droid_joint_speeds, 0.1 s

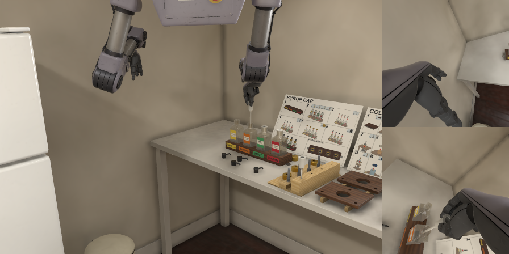R joints 15 -6 76 5 -54 -23, 571 -199 263, 5 -5 -100, 94 34 3, 11, tips 15 32 124, 21 57 125, 5 60 125, -12 43 56, -28 40 51. L joints -5 20 128 15 -84 13, 430 331 436, 0 0 -100, -100 0 0, 96, tips 15 12 123, 26 -105 124, 5 -106 125, -16 -106 122, -40 -102 103. Torso joints 772. Base. Camera -1281 -78 703, 95 9 -29, 8 -100 -4

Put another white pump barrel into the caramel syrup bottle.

[0.10, 0.04, -0.65, 0.09, 0.55, -0.08, 1.00, 0.000, 0.000, 0.000, 0.000, 0.000, 0.000, 0.000, 0.000, 0.000, 0.000, 0.000, 0.000, 0.000, 0.000, 0.000, 0.00, -0.01, 0.00, 0.00, 0.00, 0.00, 0.00, 0.000, 0.000, 0.000, 0.000, 0.000, 0.000, 0.000, 0.000, 0.000, 0.000, 0.000, 0.000, 0.000, 0.000, 0.000, 0.000, 0.000, 0.000, 0.00]
